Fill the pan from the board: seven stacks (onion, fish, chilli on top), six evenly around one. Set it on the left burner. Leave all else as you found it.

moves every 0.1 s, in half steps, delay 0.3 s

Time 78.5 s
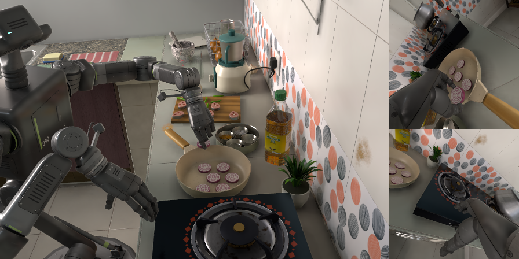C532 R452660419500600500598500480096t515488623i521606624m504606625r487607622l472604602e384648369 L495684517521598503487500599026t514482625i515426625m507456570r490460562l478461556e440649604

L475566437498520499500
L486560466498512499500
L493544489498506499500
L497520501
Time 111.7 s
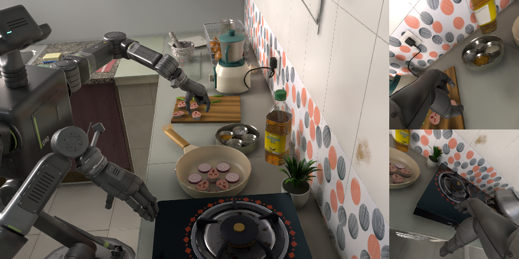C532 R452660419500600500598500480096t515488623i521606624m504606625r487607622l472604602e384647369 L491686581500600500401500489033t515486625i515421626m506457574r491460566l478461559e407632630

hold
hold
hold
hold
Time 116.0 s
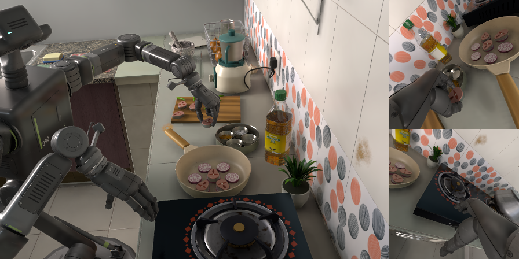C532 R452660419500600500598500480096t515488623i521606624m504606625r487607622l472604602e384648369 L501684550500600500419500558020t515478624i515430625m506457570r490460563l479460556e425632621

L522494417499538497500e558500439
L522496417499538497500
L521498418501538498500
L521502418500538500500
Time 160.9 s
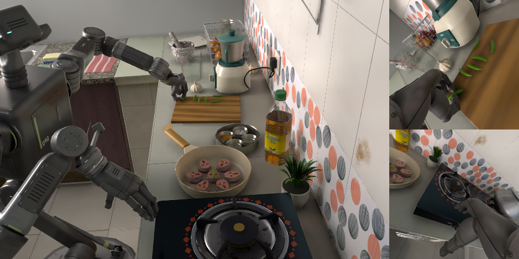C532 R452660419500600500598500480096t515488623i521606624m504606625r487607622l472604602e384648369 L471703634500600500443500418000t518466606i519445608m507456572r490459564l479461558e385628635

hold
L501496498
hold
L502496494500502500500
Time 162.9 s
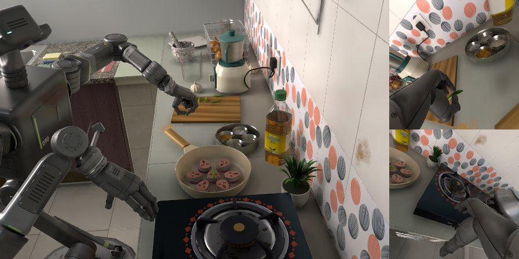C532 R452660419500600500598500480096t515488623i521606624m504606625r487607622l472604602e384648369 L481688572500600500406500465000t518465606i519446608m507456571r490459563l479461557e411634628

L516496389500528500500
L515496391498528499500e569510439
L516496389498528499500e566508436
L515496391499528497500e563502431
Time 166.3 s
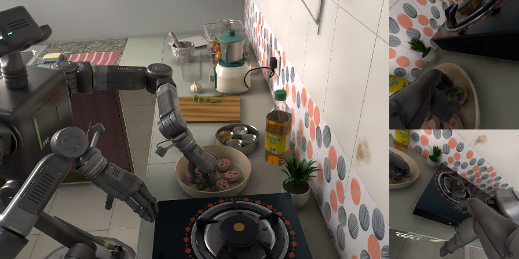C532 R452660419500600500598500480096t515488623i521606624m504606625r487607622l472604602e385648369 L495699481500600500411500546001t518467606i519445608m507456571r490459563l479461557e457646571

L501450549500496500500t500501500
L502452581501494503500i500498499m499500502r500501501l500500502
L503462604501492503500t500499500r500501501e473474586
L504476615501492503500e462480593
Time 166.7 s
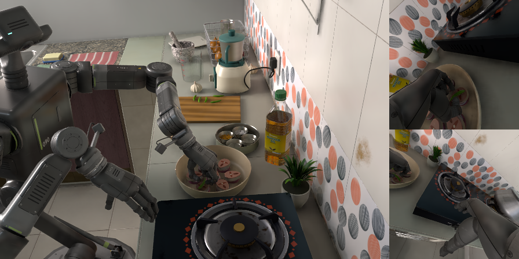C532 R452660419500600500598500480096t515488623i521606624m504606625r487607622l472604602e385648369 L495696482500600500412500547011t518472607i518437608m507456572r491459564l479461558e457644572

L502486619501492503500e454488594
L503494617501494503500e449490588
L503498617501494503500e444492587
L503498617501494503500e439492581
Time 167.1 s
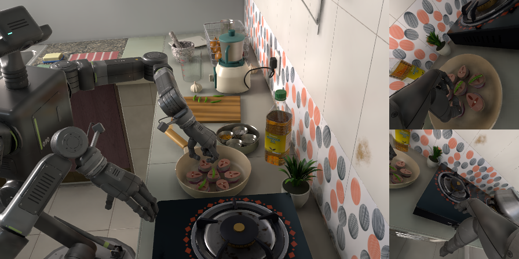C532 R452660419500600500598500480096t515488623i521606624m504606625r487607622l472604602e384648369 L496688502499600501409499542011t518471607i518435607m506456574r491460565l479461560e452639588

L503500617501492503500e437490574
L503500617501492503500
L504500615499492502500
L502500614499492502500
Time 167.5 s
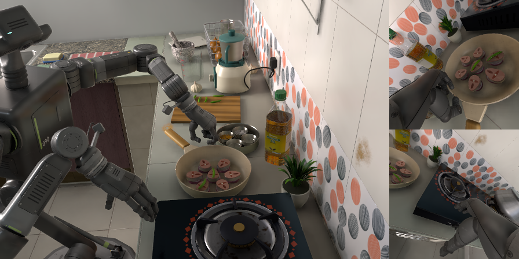C532 R452660419500600500598500480096t515488623i521606624m504606625r487607622l472604602e384648369 L497688526498600501407497538011t518471607i518435607m506456574r491460566l479461560e441638606

L503502617501492503500
L503500617502494501500
L504500615502494501500
L502500614501492503500
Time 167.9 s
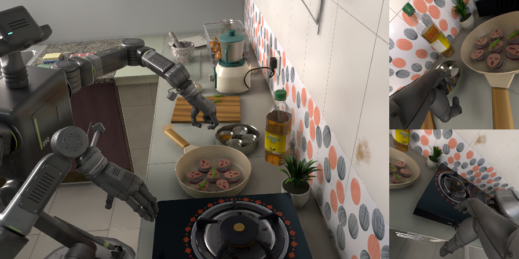C532 R452660419500600500598500480096t515488623i521606624m504606625r487607622l472604602e385648369 L498688550496600501405496532011t518471607i518435607m506456574r491460566l479461560e427636619

L501500616501492503500
L503500617501492503500
L504500615502494501500
L502500613500494500500
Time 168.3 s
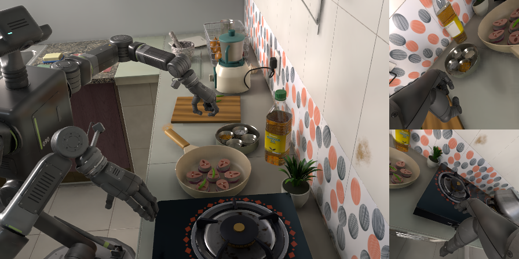C532 R452660419500600500598500480096t515488623i521606624m504606625r487607622l472604602e385648369 L498689574495600501404495527011t518471607i518435607m506456574r491460566l479461560e414634627

L502502614499492502500
L504504615501492503500
L505510611501492503500
L504520607502492501500
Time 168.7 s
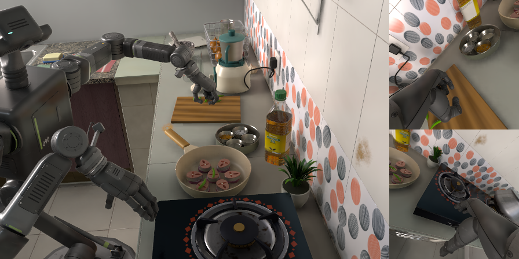C532 R452660419500600500598500480096t515488623i521606624m504606625r487607622l472604602e385648369 L499689598494600501403494523011t518471607i518435607m506456574r491460566l479461560e406633631

L501532578502494501500
L499540548
L500526519
hold
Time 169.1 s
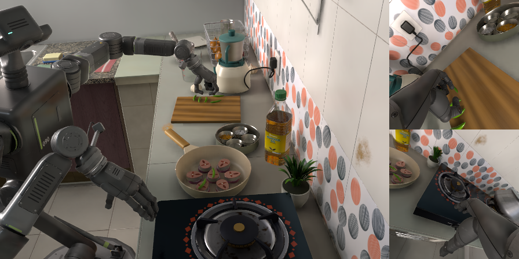C532 R452660419500600500598500480096t515488623i521606624m504606625r487607622l472604602e385648369 L500692622492600501402492517011t518471607i518435607m506456574r491460566l479461560e404633631

L499498497
hold
L499500497t500497500i500502501
L499514497500498500500t500495500i500504501
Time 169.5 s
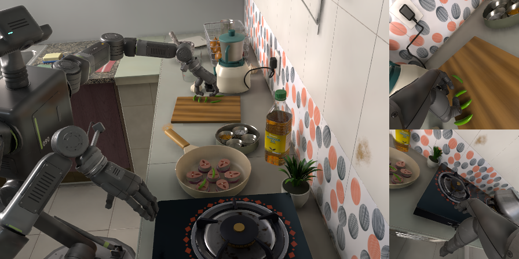C532 R452660419500600500598500480096t515488623i521606624m504606625r487607622l472604602e385648369 L500698629491600501402491516011t518471607i518435607m506456574r491460566l479461560e405634631

L499528497i500505500
L499526497t500497500i501506500
L499512497i501506500
Lt500498500i501505500
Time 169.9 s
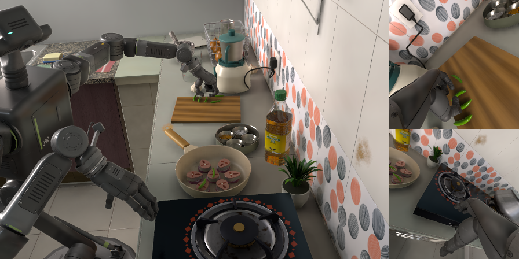C532 R452660419500600500598500480096t515488623i521606624m504606625r487607622l472604602e385648369 L500698629492600502402492516009t518470607i518436608m506456574r491460566l479461560e405634631

L496500499t500498500i500505500
Lt500497500i500505500
L498500499t500501499i500501499
Lm500500498r499500499l500500498
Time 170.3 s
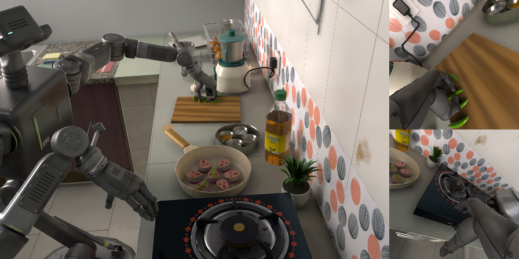C532 R452660419500600500598500480096t515488623i521606624m504606625r487607622l472604602e385648369 L500703628492600501401492515000t518465607i519444608m506456574r491460566l479461560e405634631

Lr499499498
L498492499t500498499i500502500m500500497l500500498
L498480499r500500498
L500460500l501500499
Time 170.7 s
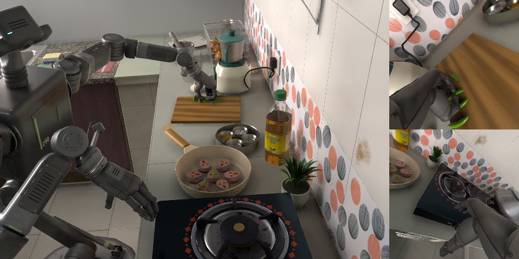C532 R452660419500600500598500480096t515488623i521606624m504606625r487607622l472604602e385648369 L500703628492600501401492515000t517466606i519445608m506456574r490460565l479461559e405635631

L499450497r500500499
L499462497
L499484497
hold
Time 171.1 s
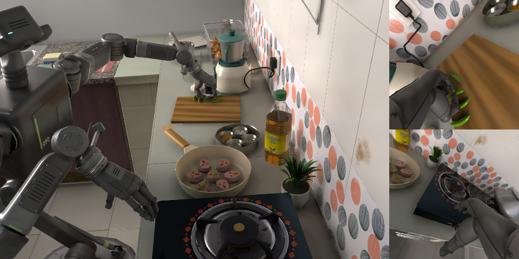C532 R452660419500600500598500480096t515488623i521606624m504606625r487607622l472604602e385648369 L500700629491600501402491515000t517466606i519446608m506456571r490460563l478461557e405634631

hold
hold
hold
L499496496
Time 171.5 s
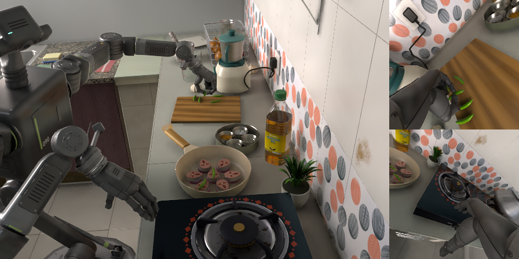C532 R452660419500600500598500480096t515488623i521606624m504606625r487607622l472604602e385648369 L500695629492600501401491515000t517465606i519446608m506456571r490459563l479461557e404633631

L500496494
hold
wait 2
L500484468500496500500
L503472435500492500500
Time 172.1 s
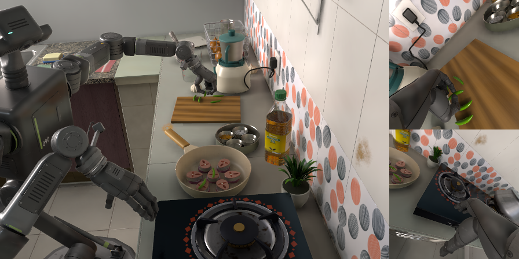C532 R452660419500600500598500480096t515488623i521606624m504606625r487607622l472604602e385648369 L500695628492600501401491515000t517465606i519446608m506456571r490459563l479461557e404633631

L506468407500490500500
L506474394500490500500
L508482389500490500500
L508486389500490500500
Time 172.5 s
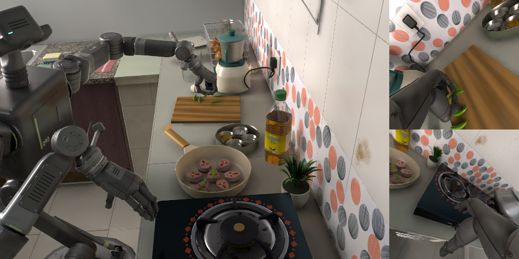C532 R452660419500600500598500480096t515488623i521606624m504606625r487607622l472604602e385648369 L501692620492600501401491511000t517465606i519446608m506456571r490459563l479461557e404633631

L507490386500490500500
L507492386500490500500
L507494386500492500500
L507496386500492500500e560510467
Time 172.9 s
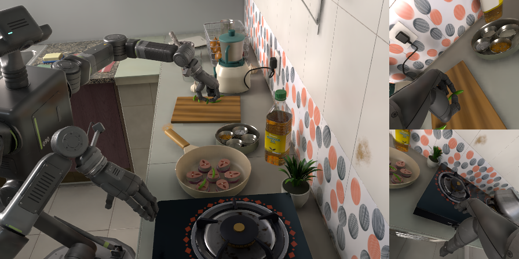C532 R452660419500600500598500480096t515488623i521606624m504606625r487607622l472604602e385648369 L502689600491600501401491505000t517465606i519446608m506456571r490459563l479461557e409634629

L507498386500490500500e566508459
L508496387500490500500
L507496386500490500500
L506496388500490500500
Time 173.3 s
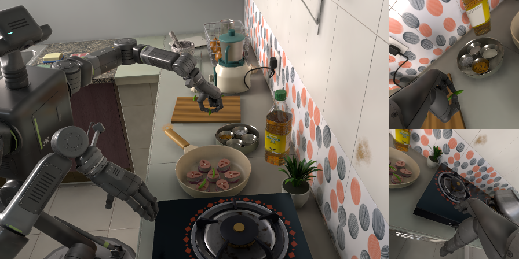C532 R452660419500600500598500480096t515488623i521606624m504606625r487607622l472604602e385648369 L504688573492600500400492498000t517465606i519446608m506456571r490459563l479461557e420637624

L506496388498492499500
L505496390498492499500e565506427
L506496388500490500500e565502419
L506496388500490500500
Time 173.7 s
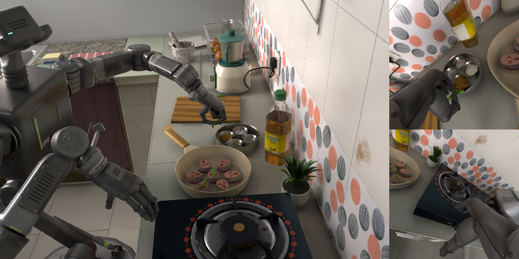C532 R452660419500600500598500480096t515488623i521606624m504606625r487607622l472604602e385648369 L506688550491600500401491491000t517465606i519446608m506456571r490459563l479461557e435640612

L508496389500492500500
L506496388500492500500
L506498388501490498500
L506502388501490498500e536500392
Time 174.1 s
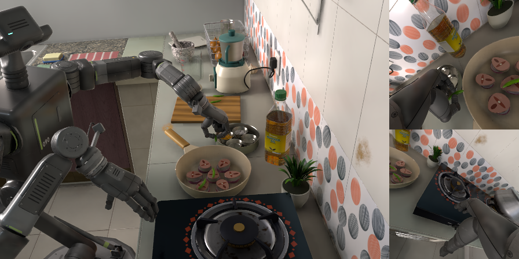C532 R452660419500600500598500480096t515488623i521606624m504606625r487607622l472604602e385648369 L507687529491600499402491485000t517465606i519446608m506456571r490459563l479461557e448641596

L506508388500492500500e529500389
L507514391500492500500e519504388
L505528403500490500500e510512396
L503540415498492499500e502518406
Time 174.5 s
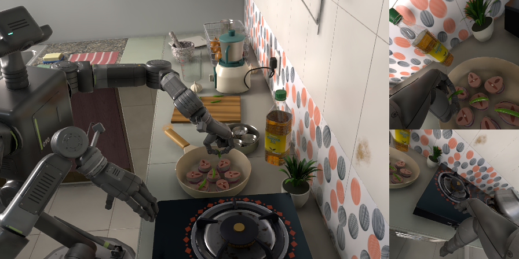C532 R452660419500600500598500480096t515488623i521606624m504606625r487607622l472604602e385648369 L509688506492600498403491478000t517465606i519446608m506456571r490459563l479461557e457643574

L501544448499494497500
L501536479
L499522497
hold
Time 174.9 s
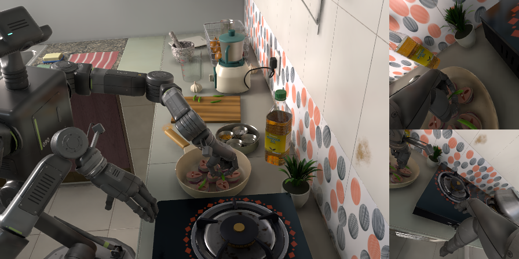C532 R452660418500600500598500480096t515488623i521606624m504606625r487607622l472604602e385648369 L510695483491600498404491472000t517465606i519446608m506456571r490459563l479461557e460645552

hold
hold
hold
hold
L500498506
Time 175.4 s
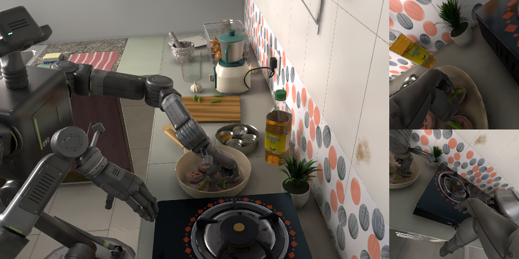C532 R452660419500600500598500480096t515488623i521606624m504606625r487607622l472604602e385648369 L511699481492600498405492471000t517465606i519446608m506456571r490459563l479461557e459647549

L499498508
hold
hold
hold
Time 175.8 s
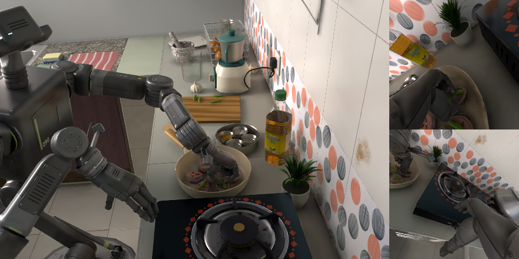C532 R452660419500600500598500480096t515488623i521606624m504606625r487607622l472604602e385648369 L511699482492600498405492471000t517465606i519446608m506456571r490459563l479461557e459647549

Lt500499500
L497500501t500499500i500501500
Lt500501500i500499500
L499500502t500502500i500498500
Lt500503500i500497500
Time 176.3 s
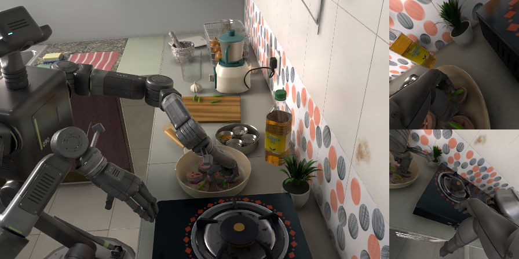C532 R452660419500600500598500480096t515488623i521606624m504606625r487607622l472604602e385648369 L511699482492600498405492471000t517465606i519446608m506456571r490459563l479461557e459647550

L499496504t500504500i499494500m500500501r500500501
L498480506500502500500t500506501i499491500m500500502r500500502l500500502
L497464514502506501500t500503500m500500502
L499452542502514501500t500500499m500500502r500500502
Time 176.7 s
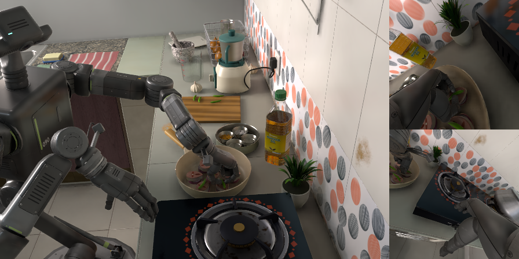C532 R452660419500600500598500480096t515488623i521606624m504606625r487607622l472604602e385648369 L511699482492600498405492471002t517468606i519444608m506456571r490459563l479461557e459648550

L499452573504524499500t500498499m500500502l500500501
L500462599506530500500t500499500r500500501e494476606
L500474608506532500500e484480611
L499486611506532500500e475486612
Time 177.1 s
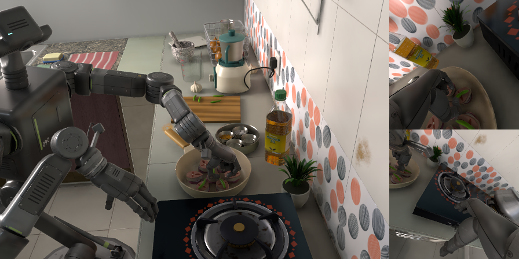C532 R452660419500600500598500480096t515488623i521606624m504606625r487607622l472604602e385648369 L510695484492600499404492474011t517472607i518436608m506456573r490460564l479461559e460645554

L497492609505532497500e468490607
L499498611507532498500
L500498614507530498500
L499498611505530497500
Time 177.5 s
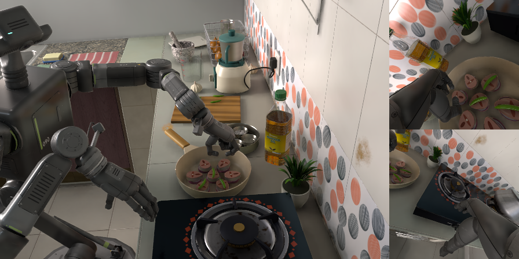C532 R452660419500600500598500480096t515488623i521606624m504606625r487607622l472604602e385648369 L511688506493600505400493497010t517471606i518435608m506457574r490460566l478461559e457641576

L497500611505530497500
L497500611505532497500
L499502611505532497500
L499500611505532497500e435486567
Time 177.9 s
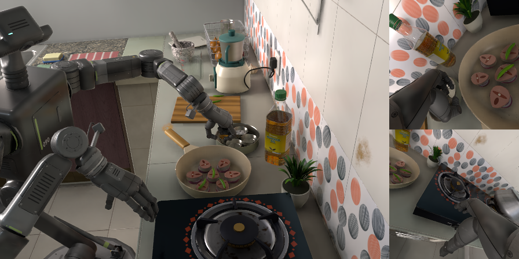C532 R452660419500600500598500480096t515488623i521606624m504606625r487607622l472604602e385648368 L511688530497599511402495519010t517471606i518435608m506457574r490460566l478461559e447640598

L499502611506530496500e436484559
L499500611504532495500
L497502609504532495500
L497500611504532495500
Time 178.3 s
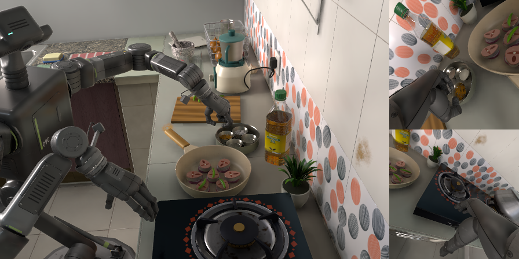C532 R452660419500600500598500480096t515488623i521606624m504606625r487607622l472604602e385648369 L511688550501599514408496538010t517471606i518435608m506457574r490460566l478461559e434639613

L497500611504532495500
L497500611504532495500
L499500611504532493500
L499502609504532493500
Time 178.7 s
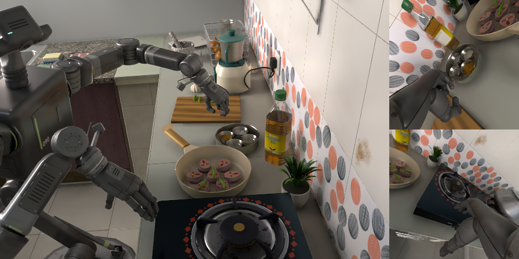C532 R452660419500600500598500480096t515488623i521606624m504606625r487607622l472604602e385648369 L511689573508598516418497558010t517471606i518435608m506457574r490460566l478461559e421637623

L497504609502532494500
L497512609502532494500
L498520601503532492500
L497532573502526494500
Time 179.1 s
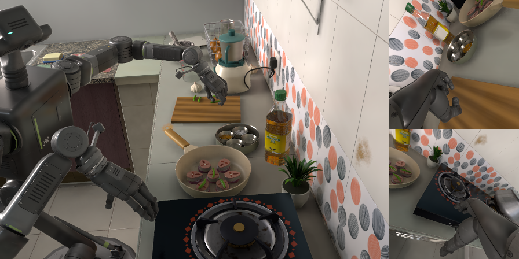C532 R452660419500600500598500480096t515488623i521606624m504606625r487607622l472604602e385648369 L511689599517597516435499576010t517471606i518435608m506457574r490460566l478461559e415636627

L498536544503518497500
L498524518503510497500
L498508506e503496499
hold
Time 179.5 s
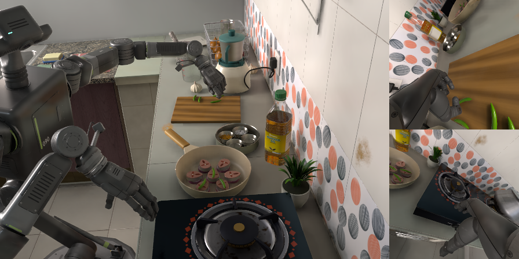C532 R452660419500600500598500480096t515488623i521606624m504606625r487607622l472604602e385648369 L511693618523596513451500587010t517471606i518435608m506457574r490460566l478461559e416638626

hold
hold
hold
hold
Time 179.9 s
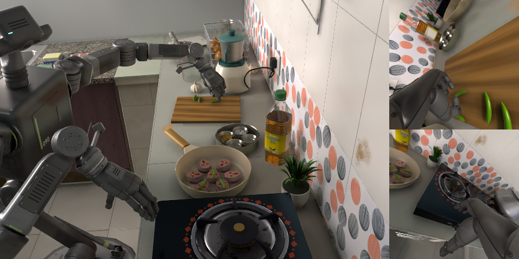C532 R452660419500600500598500480096t515488623i521606624m504606625r487607622l472604602e385648369 L511697622525596512456500590010t517471606i518435608m506457574r490460566l478461559e417639625

L497498495
L498498493
hold
hold
L498512499t500498500i500502499
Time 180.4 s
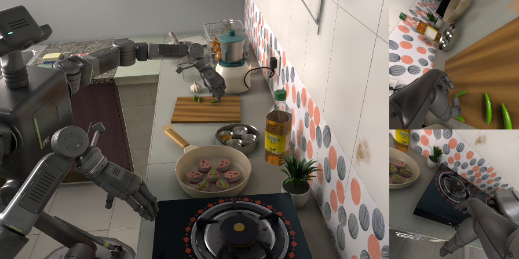C532 R452660419500600500598500480096t515488623i521606624m504606625r487607622l472604602e385648369 L511698622525596512456500590010t517471606i518435608m506457574r490460566l478461559e417639625

L498526499t500495500i500506500
L498526499
L499512497i500505500
L499502497t500498500i501506500
